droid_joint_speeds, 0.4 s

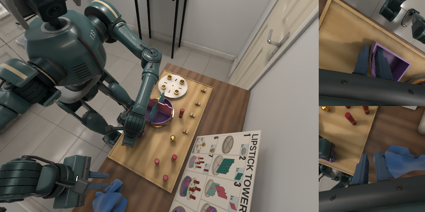R joints 103 84 -84 115 -81 78 1, 437 -349 212, 40 24 -88, 52 -86 0, 14. L joints 80 -14 -88 62 -84 88 -86, 375 -173 39, -27 -9 -96, -32 95 0, 14. Torso joints 320. Base. Camera 598 -297 701, -23 45 -86, 89 45 0

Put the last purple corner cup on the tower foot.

[0.00, 0.00, 0.00, 0.00, 0.00, 0.00, 0.00, 0.88, 0.00, 0.00, 0.00, 0.00, 0.00, 0.00, 0.00, 1.00, 0.000, 0.000, 0.000, 0.000]
